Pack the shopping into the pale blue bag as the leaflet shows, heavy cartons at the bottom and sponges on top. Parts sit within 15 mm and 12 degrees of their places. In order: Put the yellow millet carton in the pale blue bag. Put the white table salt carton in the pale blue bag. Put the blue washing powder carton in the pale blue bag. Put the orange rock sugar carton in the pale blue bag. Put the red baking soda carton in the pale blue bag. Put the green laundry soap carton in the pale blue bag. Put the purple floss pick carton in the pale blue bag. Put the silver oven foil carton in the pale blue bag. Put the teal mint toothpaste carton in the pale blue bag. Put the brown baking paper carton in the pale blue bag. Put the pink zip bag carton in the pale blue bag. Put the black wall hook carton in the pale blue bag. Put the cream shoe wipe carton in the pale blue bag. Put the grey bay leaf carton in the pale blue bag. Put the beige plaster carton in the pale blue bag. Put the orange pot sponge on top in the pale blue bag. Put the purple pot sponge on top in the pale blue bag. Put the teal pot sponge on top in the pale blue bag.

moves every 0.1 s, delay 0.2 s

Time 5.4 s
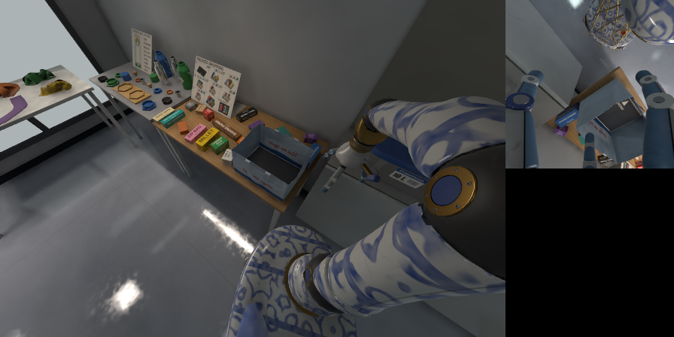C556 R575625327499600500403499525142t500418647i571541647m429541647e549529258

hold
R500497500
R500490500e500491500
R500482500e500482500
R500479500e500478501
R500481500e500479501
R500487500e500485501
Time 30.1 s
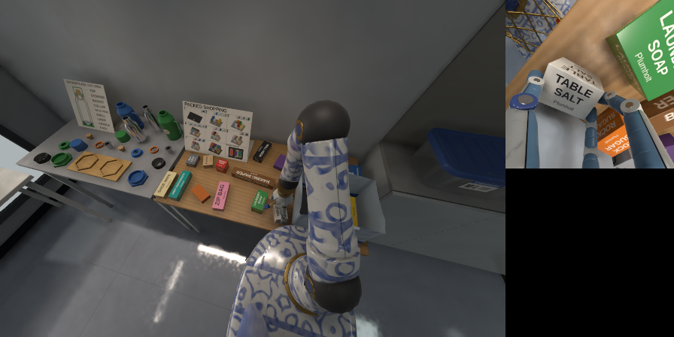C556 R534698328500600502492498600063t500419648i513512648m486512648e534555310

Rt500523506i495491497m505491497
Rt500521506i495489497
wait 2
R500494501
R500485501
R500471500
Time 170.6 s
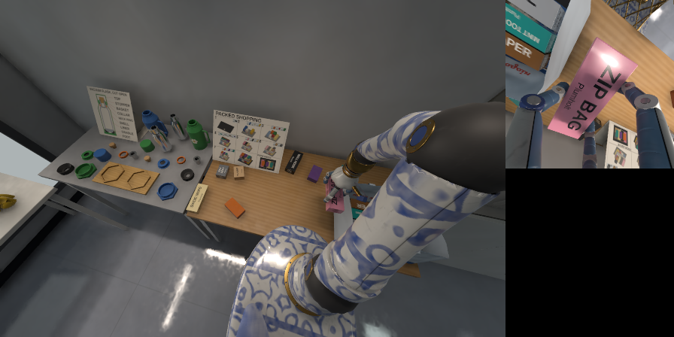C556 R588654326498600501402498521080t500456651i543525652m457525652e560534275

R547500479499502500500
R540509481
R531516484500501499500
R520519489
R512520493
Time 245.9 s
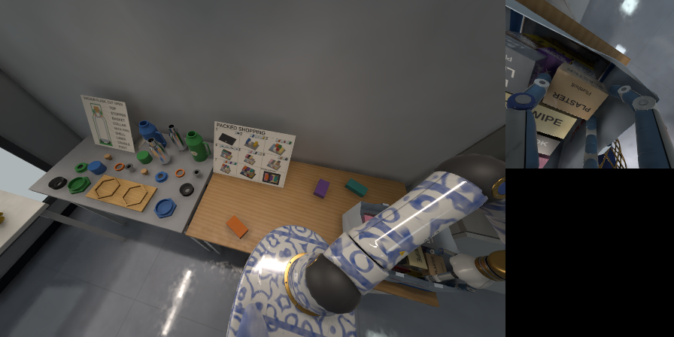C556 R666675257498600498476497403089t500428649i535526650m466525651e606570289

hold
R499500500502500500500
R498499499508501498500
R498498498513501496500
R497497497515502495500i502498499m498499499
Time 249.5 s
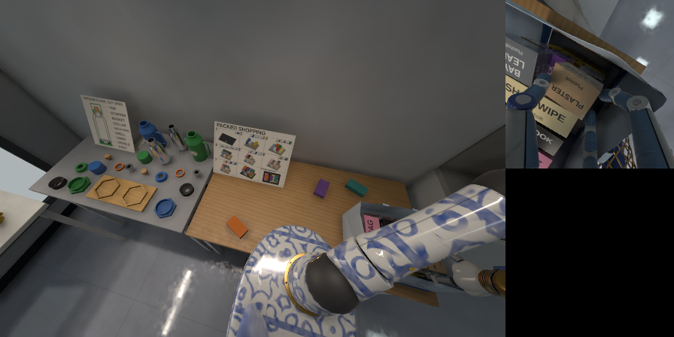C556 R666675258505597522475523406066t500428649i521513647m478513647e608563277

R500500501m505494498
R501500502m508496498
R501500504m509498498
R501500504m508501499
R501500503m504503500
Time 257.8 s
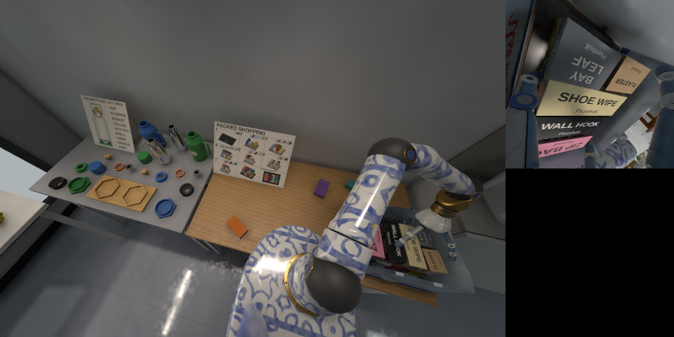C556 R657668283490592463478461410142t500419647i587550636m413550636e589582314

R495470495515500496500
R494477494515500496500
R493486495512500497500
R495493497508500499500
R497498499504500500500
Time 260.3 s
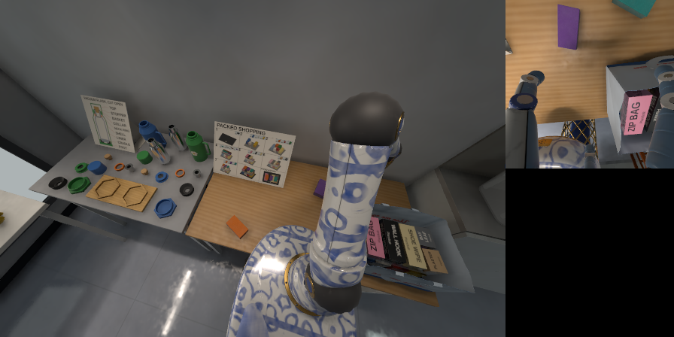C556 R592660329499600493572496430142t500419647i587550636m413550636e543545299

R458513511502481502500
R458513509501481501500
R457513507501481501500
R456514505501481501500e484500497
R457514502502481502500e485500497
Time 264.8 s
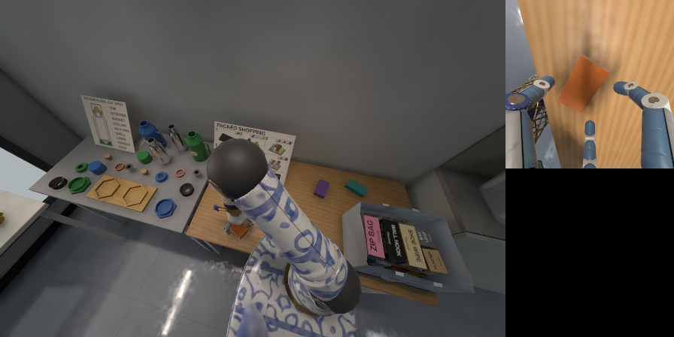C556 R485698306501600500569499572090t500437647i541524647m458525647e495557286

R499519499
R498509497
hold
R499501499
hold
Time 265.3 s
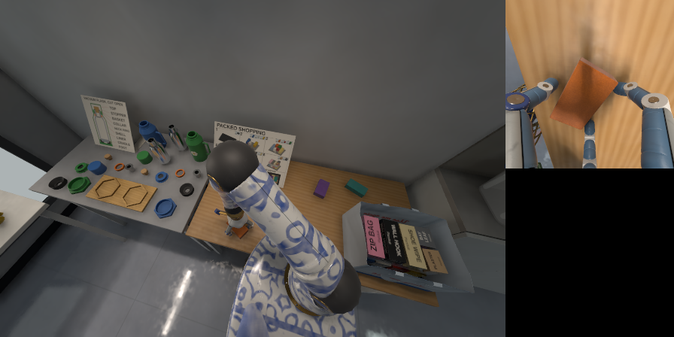C556 R484706306501600500569499572087t500440647i541524647m459523647e492564291

hold
Rt500513500i492495500m508495500
Rm510494499
hold
hold
Rm502499500
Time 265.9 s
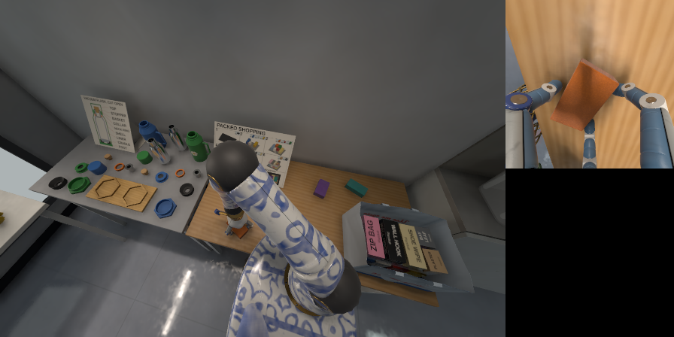C556 R484706306501600500569499572070t500451647i535520647m466519647e492564291

hold
hold
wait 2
R500492500
R501485501
R507481504500502500500
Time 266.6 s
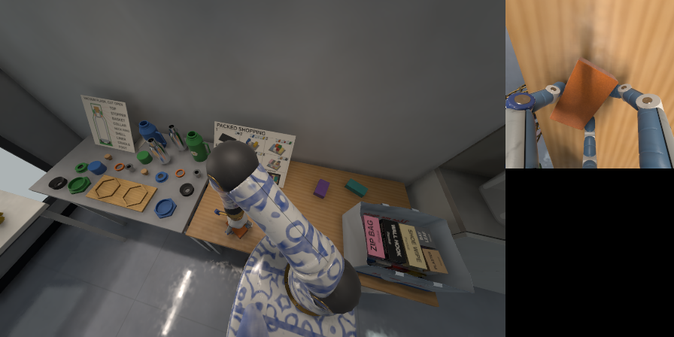C556 R484706306501600500569499572066t500452647i533519647m468519647e492563291

R515481510500503500500
R528482518500505500500
R539484524500507499500
R544485526500508499500
R546485525500509500500
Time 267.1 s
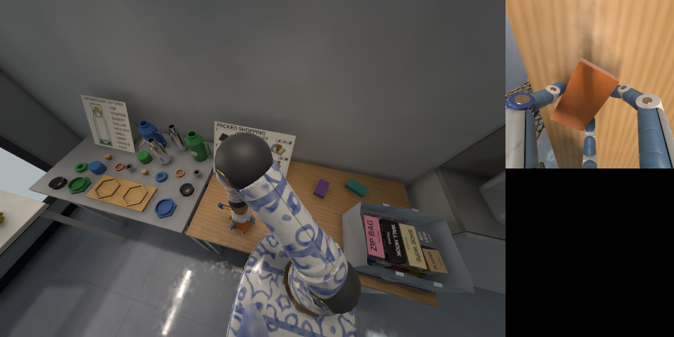C556 R493696311500600501573499568066t500452647i533519647m468519647e502554291

R547484523500509500500
R548483521500509499500
R549482518500510499500
R549482517500510500500
R549482514500510500500
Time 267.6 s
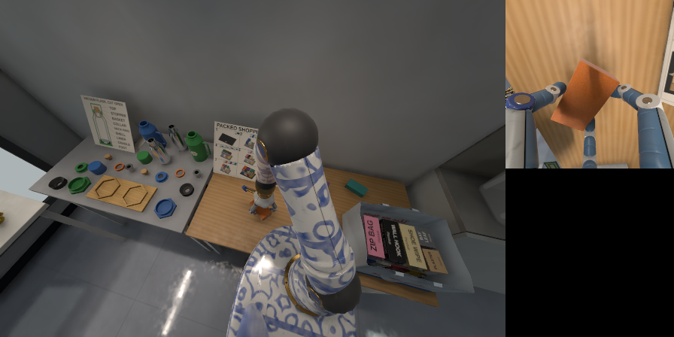C556 R520686325501600501584499554066t500452647i533519647m468519647e520548296

R550481512500510499500
R551481508500510499500
R551481505500510499500
R551481502500510499500
R550481498500510499500
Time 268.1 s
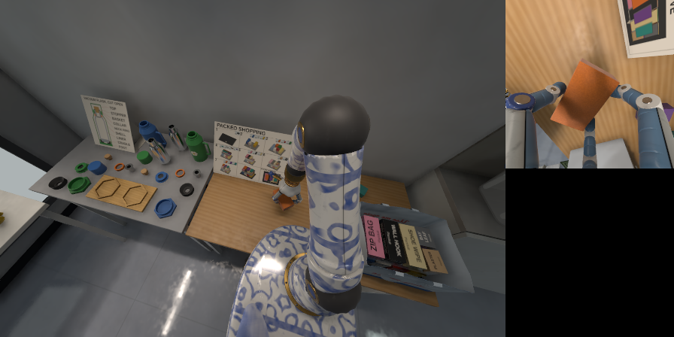C556 R547676331500600501593499537066t500452647i533519647m468519647e534542293

R550481495500511500500
R549480492499511500500
R549480488499510499500
R548480485500510499500
R547481481500510499500
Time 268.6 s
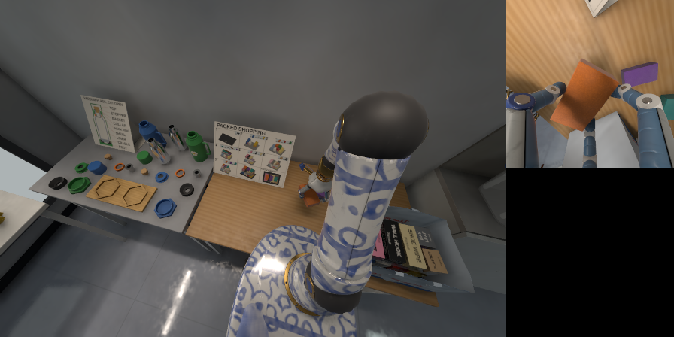C556 R571667329500600500598500520066t500452647i533519647m468519647e545538288

R546482479499511499500
R545482476499510499500
R543483474499510500500
R543485470500510500500
R542489468500509499500
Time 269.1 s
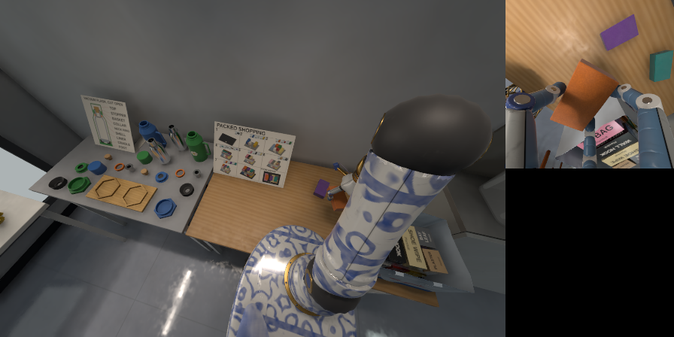C556 R599656317500600500600500500066t500452647i533519647m468519647e553535281

R541495465499509499500e513502501
R540500464499509500500
R538504463499509500500
R534506463499509499500
R527507469500507499500
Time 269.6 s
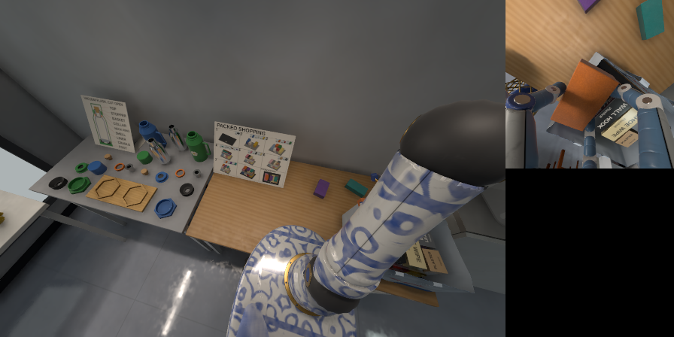C556 R619653300500600500599500484066t500452647i533519647m468519647e563537280

R519507478500505499500
R512505486
R507503492
R504501495500501500500
R502501497
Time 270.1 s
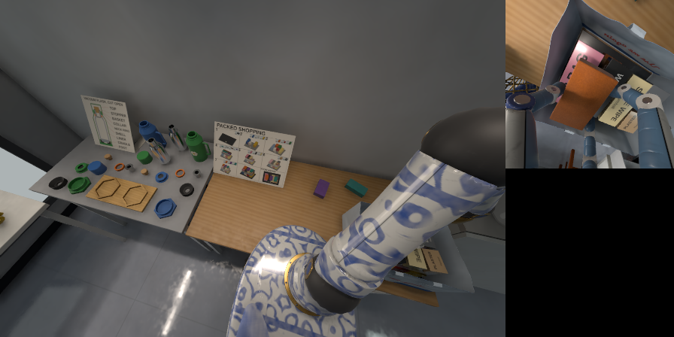C556 R630656287501600500597499475066t500452647i533519647m468519647e570539281

hold
R500500500
hold
hold
R498506500
R497513500500500499500
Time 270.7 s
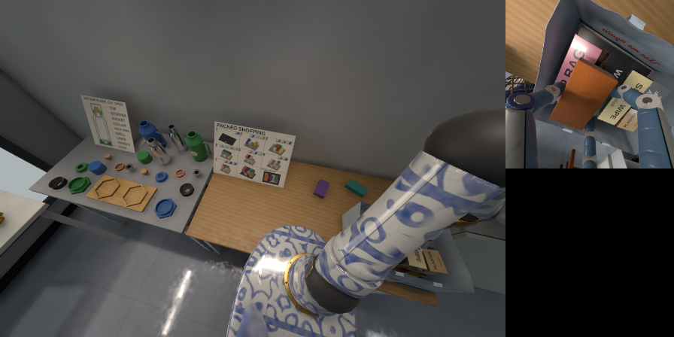C556 R631657286501600500597499474066t500452647i533519647m468519647e571539281

R498517500
R499517500
R499517499
R500515500
R500511500
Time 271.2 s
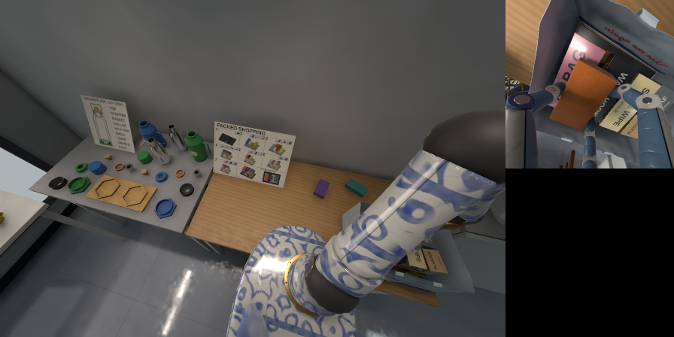C556 R630664286502600500597498474066t500452647i533519647m468519647e575542284

R500507500
hold
hold
hold
Rt500488500i508504500m491505500
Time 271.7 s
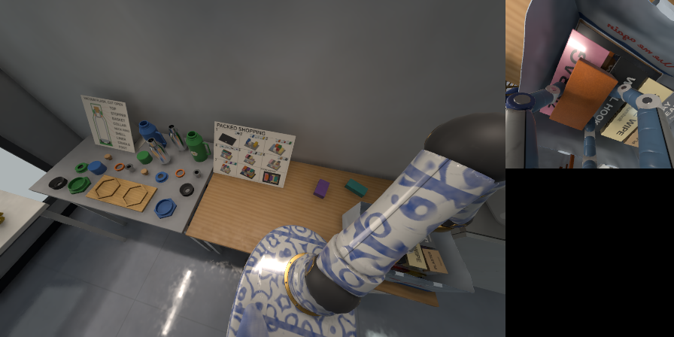C556 R630669286502600500597498474066t500452647i533519647m468519647e577544286

hold
Ri507504500
hold
hold
hold
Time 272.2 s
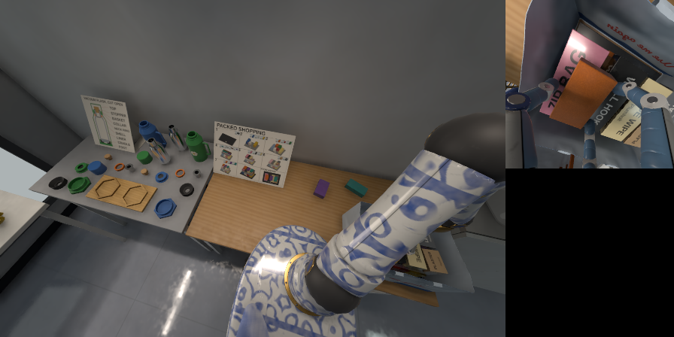C556 R630669286502600500597498474086t500440647i540523647m460523647e577544285

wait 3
R500492500
R500484501
R497478506500501500500
R494477513500502500500
R488480528500503500500
R482486541499505500500
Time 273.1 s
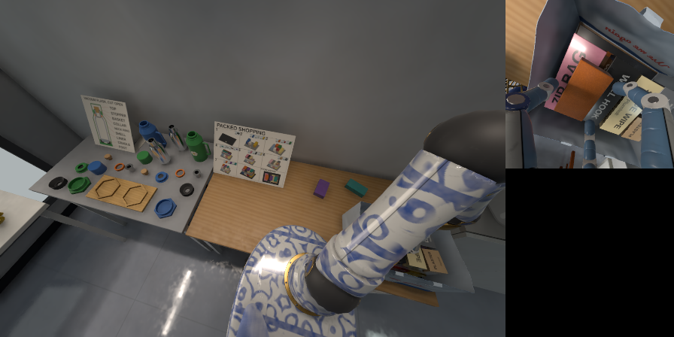C556 R629662288502600501596498473086t500440647i540523647m460523647e571540283

R479492548499505501500
R478497551500505501500
R477500551501506500500
R477500552501506500500
R477503551500505501500
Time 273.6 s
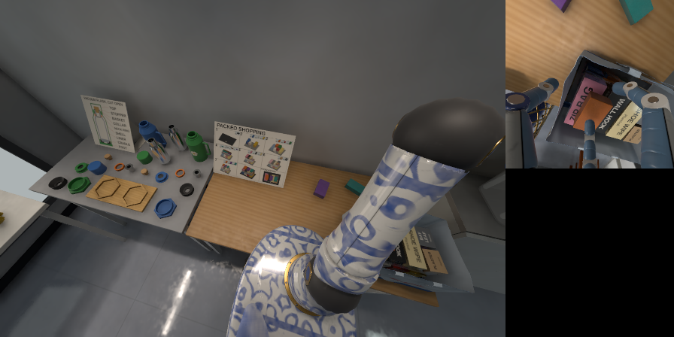C556 R618656314502600499593498464086t500440647i540523647m460523647e560541290

R479508549500505501500
R481518543501504500500
R484529537501504500500
R487539532501503500500e498528531
R488545528501503500500
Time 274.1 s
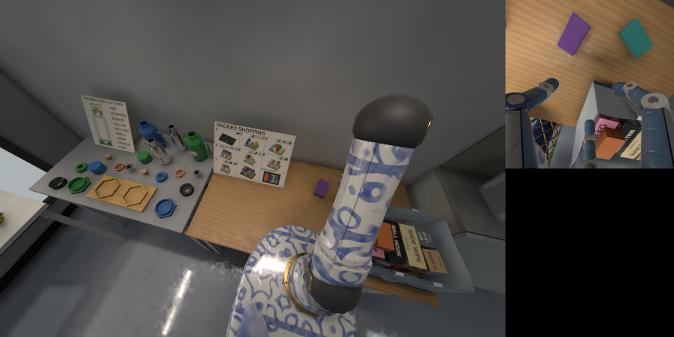C556 R607662336501600499590499456086t500440647i540523647m460523647e554549304

R488548526
R490546524501502500500
R493538520502502500500
R494529515502502500500
R496518509
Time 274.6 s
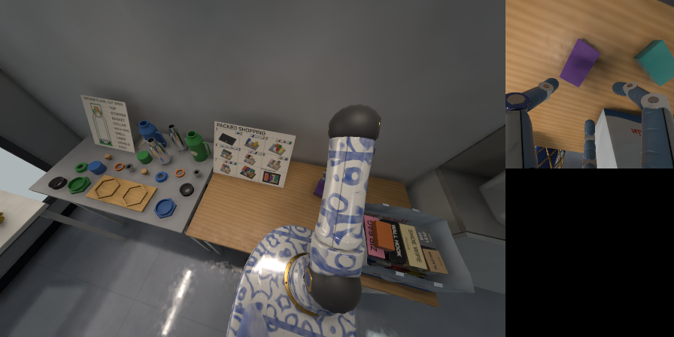C556 R600687352500600498587499451086t500440647i540523647m460523647e555566318

R498510505
R500505503
R500503502
hold
hold
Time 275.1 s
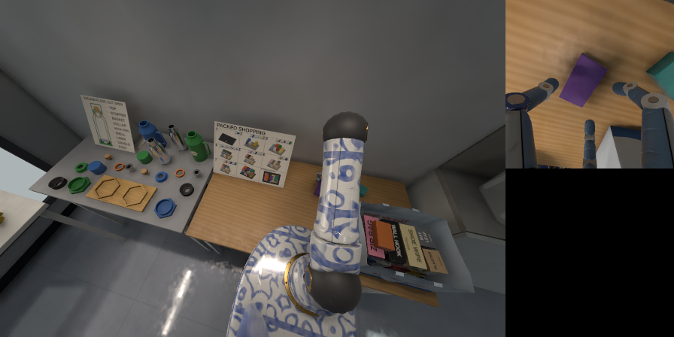C556 R599693355500600500587500450086t500440647i540523647m460523647e555571321

hold
R500503499500501500500
R500506499499502500500
R501511500499502500500
R500516500
R500522500
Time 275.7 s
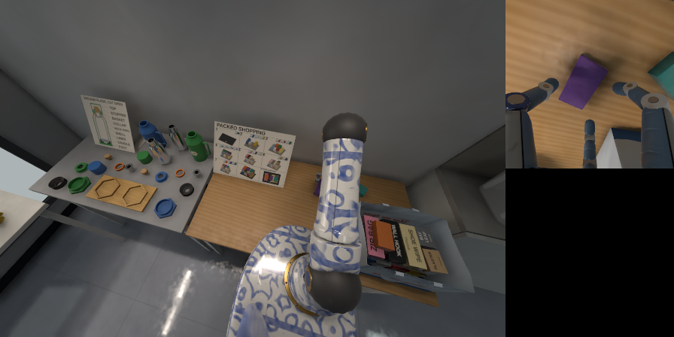C556 R599696355500600499586499449086t500440647i540523647m460523647e556573322

R500526500
R499519501
R497510501
R497503501
hold
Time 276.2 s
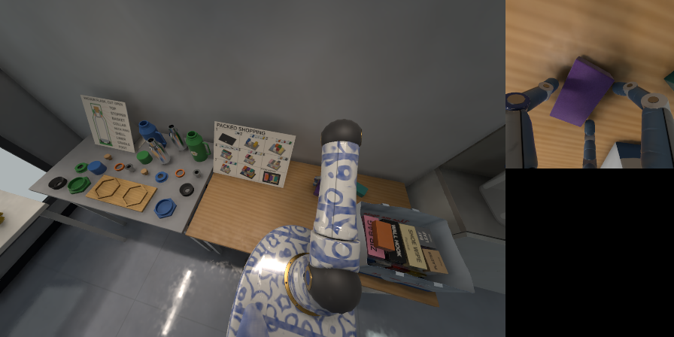C556 R598705355500600499586499448086t500440647i540523647m460523647e558580325

hold
hold
Rt500511500i489494500m509494500
hold
hold
Rm504498500
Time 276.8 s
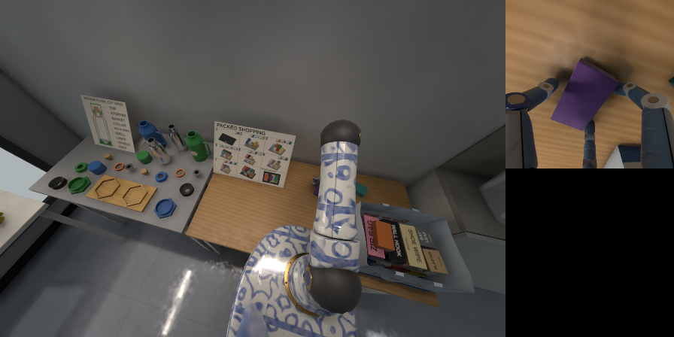C556 R598706355500600499586499448072t500448647i534520647m465520647e558580325

hold
hold
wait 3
R500492500
R501484499
R503474495
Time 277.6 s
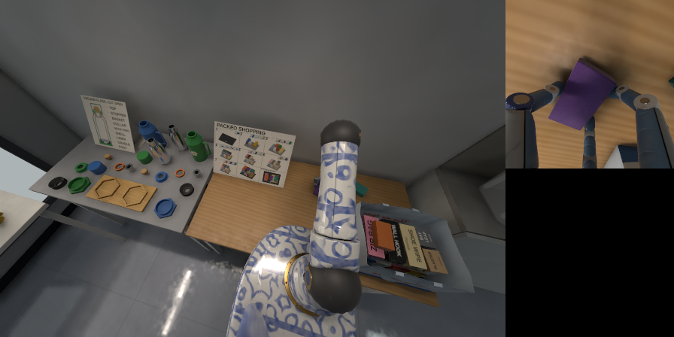C556 R598706355500600499586499448065t500451647i530518647m468518647e557579325

R507467491500499500500
R510459485500498500500
R513454481500498500500
R515452479499498500500
R515452479499498500500
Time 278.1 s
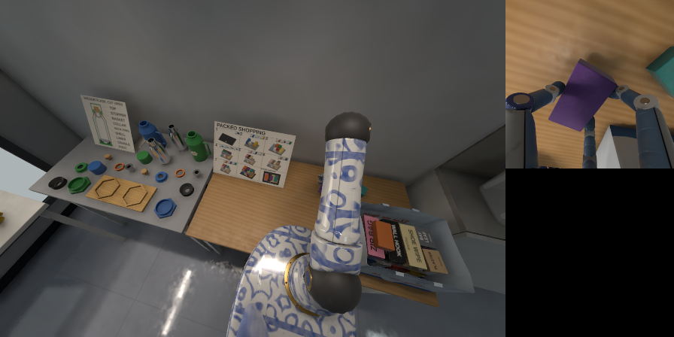C556 R602686349501600500587499450065t500451647i530518647m468518647e556564317

R515452479499498500500
R516453477499498500500e497475476
R517456476499497501500e499478477
R519461473499497501500
R523473468499496500500
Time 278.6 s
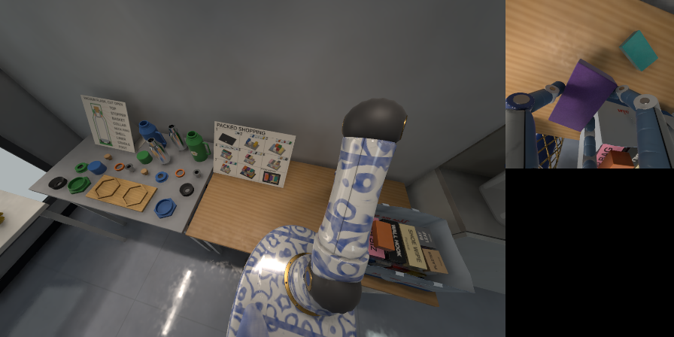C556 R610663339501600500589499454065t500451647i530518647m468518647e556549303

R526484463499496500500
R529492459499495500500
R530497456499495500500
R531499456499495500500
R531501455499495501500
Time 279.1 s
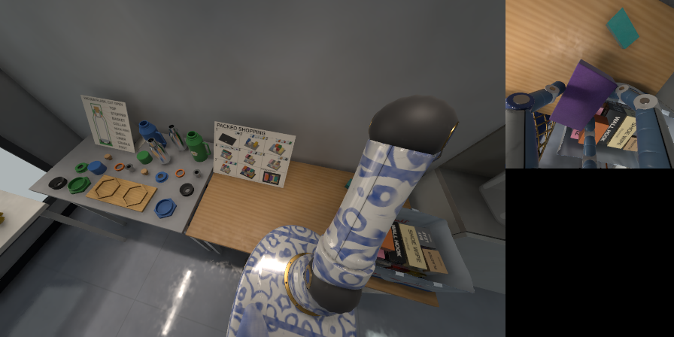C556 R625653318501600500593499462065t500451647i530518647m468518647e563543293

R531502455500495501500
R531503455500495500500
R530505457500495499500
R528507459499495500500
R522506467499496500500
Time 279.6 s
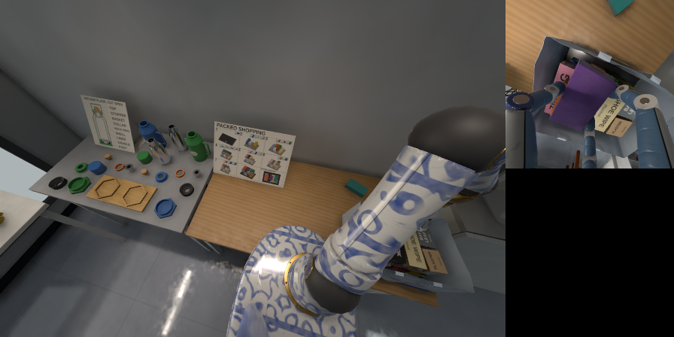C556 R640654296500600500595500470065t500451647i530518647m468518647e576544287

R516505476500497500500
R511503486500498499500
R507502491
R503501495
R501500497
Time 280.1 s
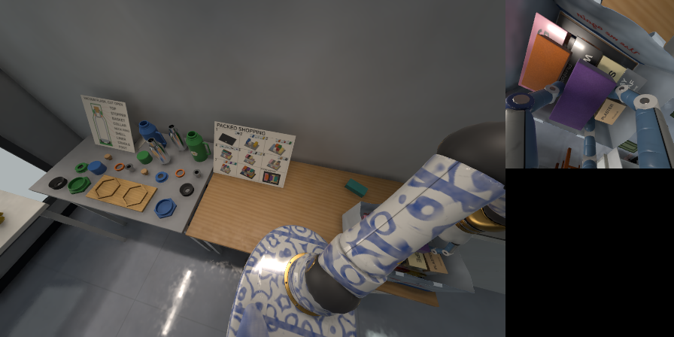C556 R650657282500600500597500476065t500451647i530518647m468518647e584547284

hold
R500500500
hold
hold
R498506501500500499500
R497513501500500498500
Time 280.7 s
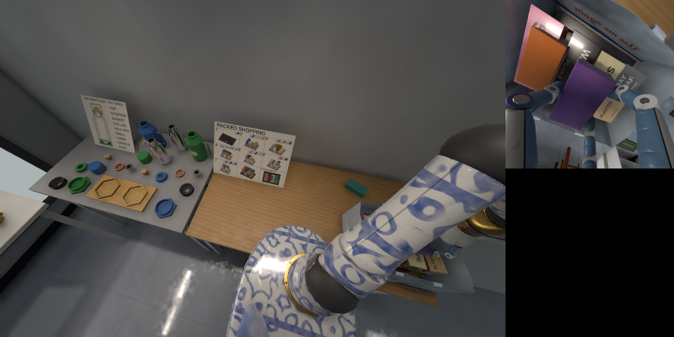C556 R651657282501600500597499476065t500451647i530518647m468518647e584547284

R498516501
R499517501
R499517500
R500515500
R500511500
